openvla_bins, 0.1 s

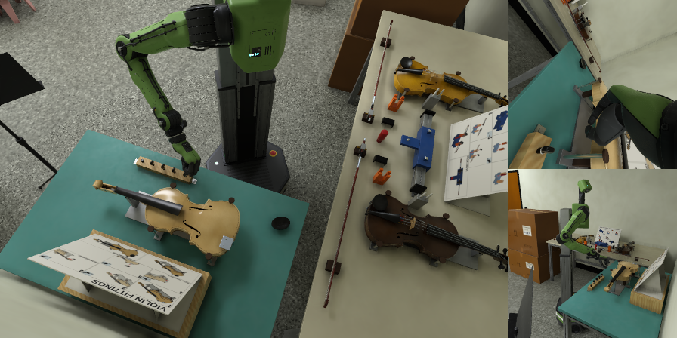R -254 19 1291, -20 83 52, 84 42 -34, 0, tips 16 37 122, 17 55 123, 6 43 73, -10 40 65. Base. Camera 1289, 3 -45 -89

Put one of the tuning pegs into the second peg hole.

115 125 136 127 121 117 26 128 128 128 128 128 128 128 128 128 128 128 128 128 128 128
